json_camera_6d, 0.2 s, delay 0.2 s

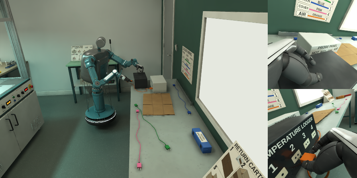R -45 -102 2324, 86 41 30, 16 34 -93, 10, tips 17 30 124, 15 64 126, 7 45 63. L 70 -207 2311, -14 82 -55, -98 -3 21, 12, tips 15 -27 124, 15 -67 126, 6 -43 74. Base. Camera 867, -5 -92 -39
{"right": {"position": [-0.045, -0.102, 2.324], "rotation": [0.484, -0.845, -0.229, 0.159, 0.342, -0.926], "gripper": 0.010, "thumb": [0.017, 0.030, 0.124], "index": [0.015, 0.064, 0.126], "middle": [0.007, 0.045, 0.063]}, "left": {"position": [0.070, -0.207, 2.311], "rotation": [-0.153, -0.567, -0.809, -0.978, -0.033, 0.208], "gripper": 0.012, "thumb": [0.015, -0.027, 0.124], "index": [0.015, -0.067, 0.126], "middle": [0.006, -0.043, 0.074]}, "base": [0.000, 0.000, 0.000]}

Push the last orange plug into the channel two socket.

{"right": {"position": [-0.043, -0.102, 2.324], "rotation": [0.476, -0.849, -0.230, 0.159, 0.340, -0.927], "gripper": 0.000, "thumb": [0.017, 0.046, 0.119], "index": [0.018, 0.048, 0.120], "middle": [0.007, 0.045, 0.063]}, "left": {"position": [0.071, -0.198, 2.314], "rotation": [-0.153, -0.567, -0.809, -0.978, -0.033, 0.208], "gripper": 0.012, "thumb": [0.015, -0.028, 0.124], "index": [0.015, -0.067, 0.125], "middle": [0.006, -0.043, 0.075]}, "base": [0.000, 0.000, 0.000]}
